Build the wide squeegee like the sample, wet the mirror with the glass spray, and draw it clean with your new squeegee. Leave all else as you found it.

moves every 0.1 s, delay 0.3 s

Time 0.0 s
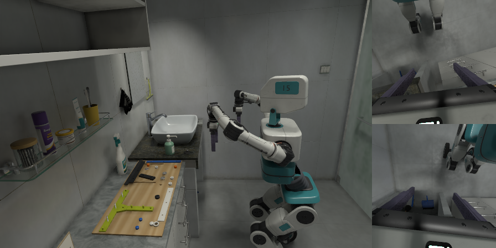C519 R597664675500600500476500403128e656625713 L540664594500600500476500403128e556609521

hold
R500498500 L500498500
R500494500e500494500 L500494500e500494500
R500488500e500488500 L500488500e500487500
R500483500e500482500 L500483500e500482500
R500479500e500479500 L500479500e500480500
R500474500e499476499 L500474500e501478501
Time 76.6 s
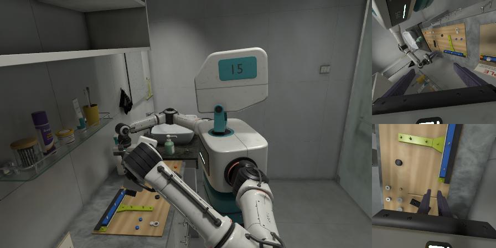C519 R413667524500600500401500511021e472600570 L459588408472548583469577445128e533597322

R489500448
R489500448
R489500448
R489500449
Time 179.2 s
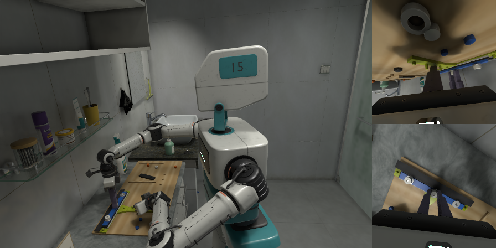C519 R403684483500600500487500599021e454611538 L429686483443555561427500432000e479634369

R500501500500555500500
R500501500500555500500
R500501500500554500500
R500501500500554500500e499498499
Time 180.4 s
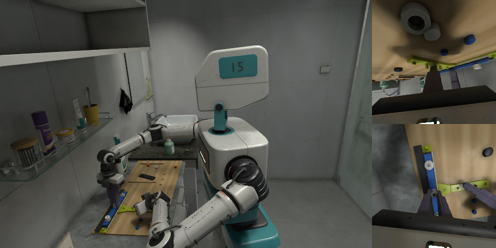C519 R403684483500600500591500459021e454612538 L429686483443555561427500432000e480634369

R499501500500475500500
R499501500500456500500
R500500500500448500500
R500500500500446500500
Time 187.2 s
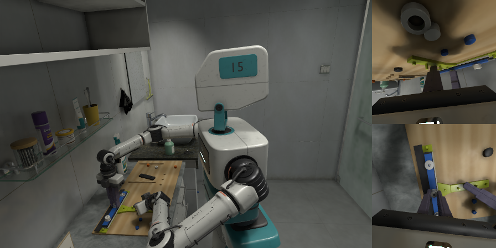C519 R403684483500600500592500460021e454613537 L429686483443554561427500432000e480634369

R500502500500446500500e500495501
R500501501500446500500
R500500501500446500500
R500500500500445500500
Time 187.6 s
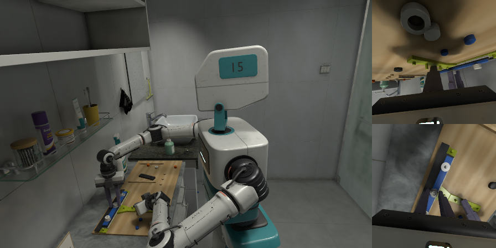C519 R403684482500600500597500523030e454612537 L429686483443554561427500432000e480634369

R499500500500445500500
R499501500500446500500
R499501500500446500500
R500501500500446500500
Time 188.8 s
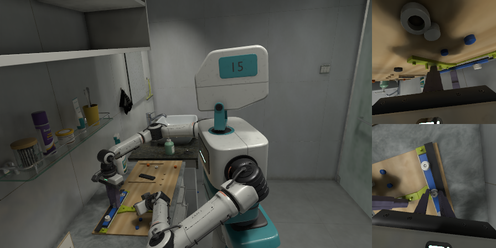C519 R403684483500600500410500544030e454611538 L429686483443554561427500432000e480634369

R499501501500445500500
R500501500500445500500
R500500500500446500500
R499500500500446500500
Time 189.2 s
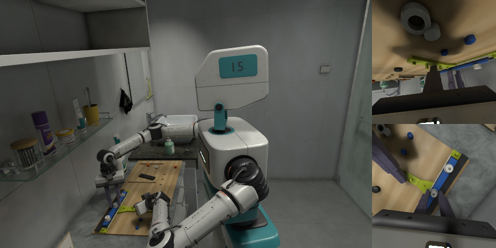C519 R403684483500600500406500465030e454610537 L429686483443554561427500432000e480634369

R499501500500446500500
R499501500500446500500
R500500500500445500500
R500500500500445500500
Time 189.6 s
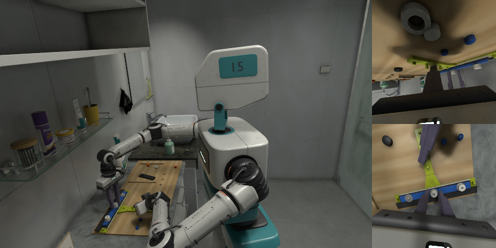C519 R403684483500600500462500408030e454610538 L429686483443554561427500432000e480634369

R499501500500449500486
R499501500500468500500
R499500500500491500500
R500500500500520500500
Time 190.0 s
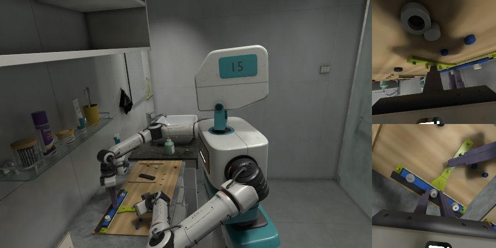C519 R403684483500600499541499409030e454610538 L429686483443554561427500432000e480634369

R500501500500543500500
R500501500500553500500
R500501500500554500492
R500501500500555499500e499497498
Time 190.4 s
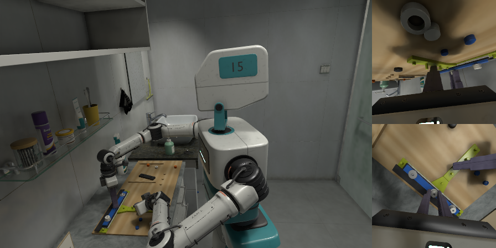C519 R403684483500600499538500408021e454610538 L429686483443554561427500432000e480634369

R500501500500555499500
R500501500500555500500
R500501500500555500500
R500501500500555500500
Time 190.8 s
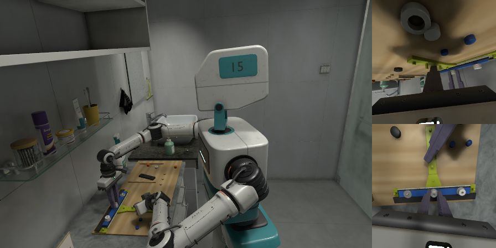C519 R403684483500600500468500405021e454610538 L429686483443554561427500432000e480634369

R499501500500554500500
R499501500500554500500
R499501500500555500500
R499501500500555500500
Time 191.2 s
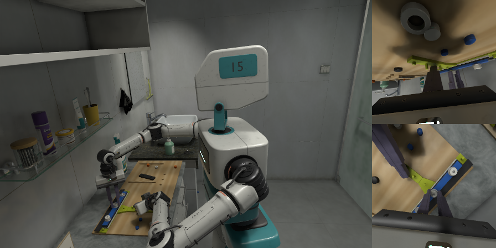C519 R403684483500600500409500459021e454610538 L429686483443554561427500432000e480634369

R499501500500555500500
R499501500500555500500
R499501500500555500500
R499501500500555500500
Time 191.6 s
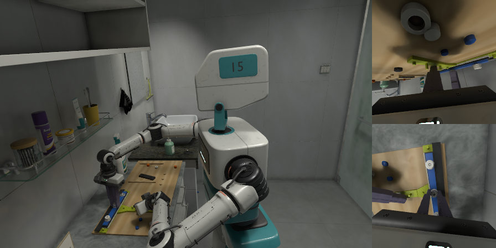C519 R403684483500600500408500539021e454611537 L429686483443554561427500432000e480634369

R499501500500554500500
R499501500500554500500
R499501500500555500500
R499501500500555500500e501497502
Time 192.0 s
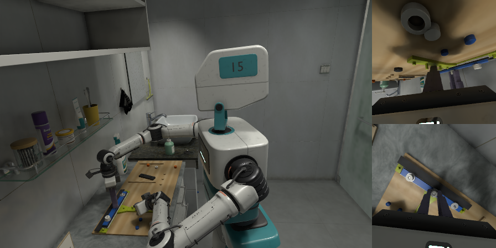C519 R403684483500600500476500597021e454611537 L429686483443554561427500432000e480634369

R499501500500555500500
R499501500500555500500
R499501500500555500500
R499501500500555500500
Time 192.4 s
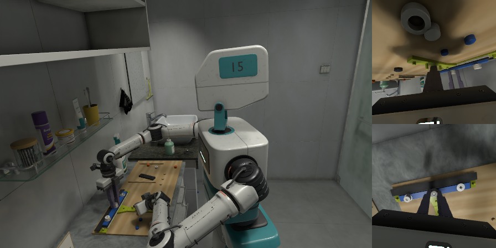C519 R403684483500600500554500584021e454611538 L429686483443554561427500432000e480634369

R499501500500555500500
R499501500500554500500
R499501500500551500500
R499501500500532500500
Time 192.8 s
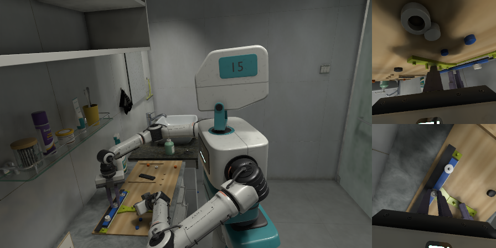C519 R403684483500600500599500517021e454612538 L429686483443554561427500432000e480634369

R499500500500511500500
R499500500500502500500
hold
hold
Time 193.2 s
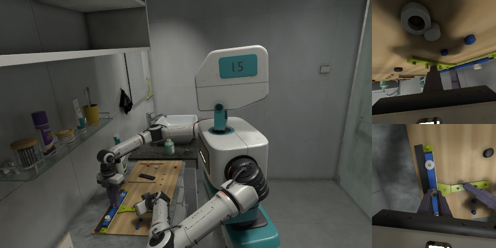C519 R403684483500600500591500459021e454612538 L429686483443554561427500432000e480634369

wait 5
R498500500500499500510
R498500500500494500508
R498500500500476500500
R499500500500457500500
R499500500500447500500
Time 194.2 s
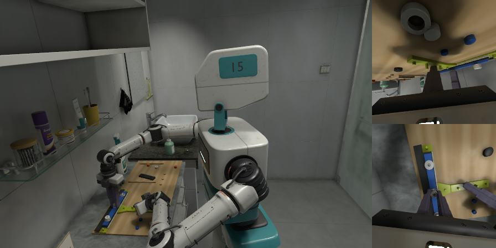C519 R403684483500600500591500459021e454612538 L429686483443554561427500432000e480634369

R500501501500446500500
R499501501500446500500
R499501500500446500500
R500501500500446500500
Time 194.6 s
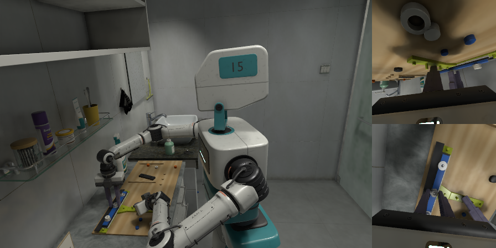C519 R403684482500600500600500502029e454612537 L429686483443554561427500432000e480634369

R500501500500446500500
R499500500500446500500
R499500500500446500500
R500501500500446500500
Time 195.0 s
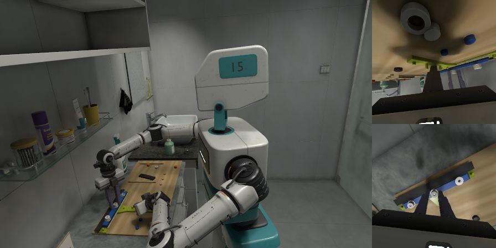C519 R403684483500600499559500581029e454612538 L429686483443554561427500432000e480634369

R500501500500446500500
R499500500500446500500
R499500500500446500500
R500501500500446500500
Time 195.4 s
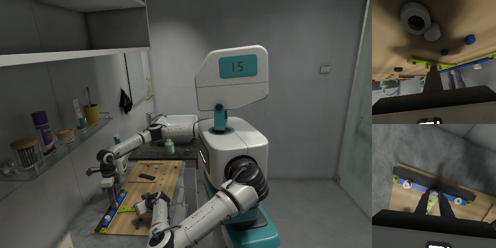C519 R403684483500600500482500598029e454611537 L429686483443554561427500432000e480634369

R500501500500446500500
R499501501500446500500
R499501501500446499500
R499500500500446499500
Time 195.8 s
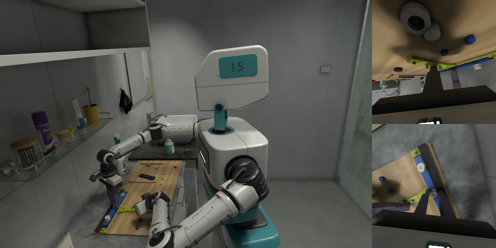C519 R403684482500600500416500555029e454611537 L429686483443554561427500432000e480634369

R500500499500446500500
R500501500500446500500
R499501501500446500500
R499501500500446500500
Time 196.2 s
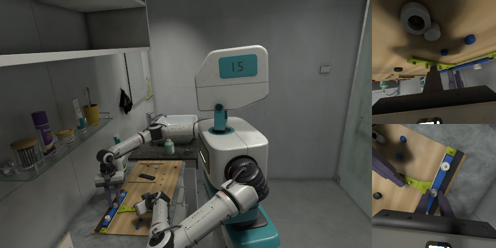C519 R403684483500600500403500477029e454611537 L429686483443554561427500432000e480634369

R500500500500446500500
R500500500500446500500
R499500500500446500500
R499501500500446500500
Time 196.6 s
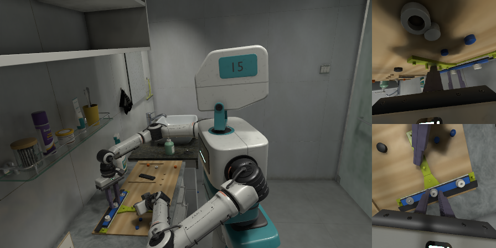C519 R403684483500600500441500419029e454611538 L429686483443554561427500432000e480634369

R499501500500450500481
R499501500500468500500
R499500500500491500500
R500500500500519500500
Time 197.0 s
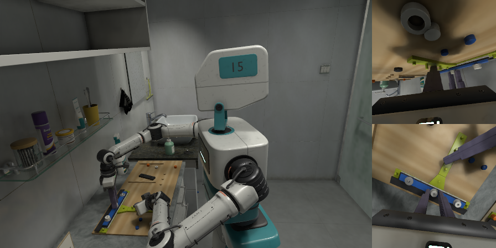C519 R403684483500600499519499402029e454610538 L429686483443554561427500432000e480634369

R500501500500542500500e499498499
R499501501500553500500
R499501500500554500500
R500501500500554499500
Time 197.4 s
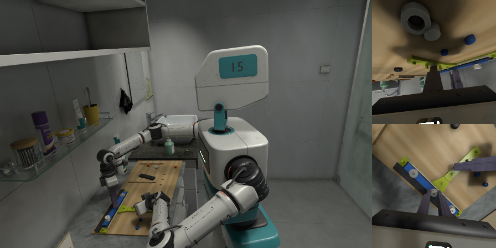C519 R403684482500600499543499410021e454610538 L429686483443554561427500432000e480634369

R500501500500555500500
R499501500500555500500
R499501500500554499500
R499501499500554500500
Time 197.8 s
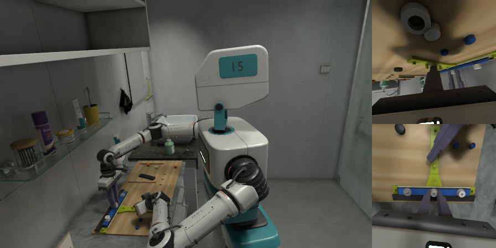C519 R403684483500600499475499403020e454610538 L429686483443554561427500432000e480634369

R499501499500555500500
R499501499500555500500
R499501499500554500500e500498500
R499501499500554500500
